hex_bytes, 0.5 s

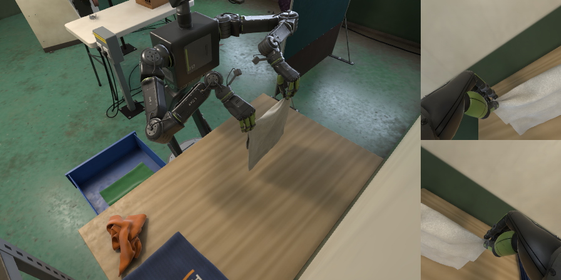R 120 725 694, 28 95 -12, 66 -28 -70, 0, tips 15 37 125, 22 51 126, 3 49 124, -13 47 122, -27 49 109. L 294 724 862, 12 95 -28, -66 29 69, 0, tips 17 -35 124, 22 -51 126, 2 -49 125, -12 -47 122, -28 -49 110. Base. Camera 1849, -3 76 65, 100 5 0

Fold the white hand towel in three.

802803803800800800FFF8008008008008008008008008008008008008008008007FF7F7807800800800FFF80080080080080080080080080080080080080080080055D8017F9
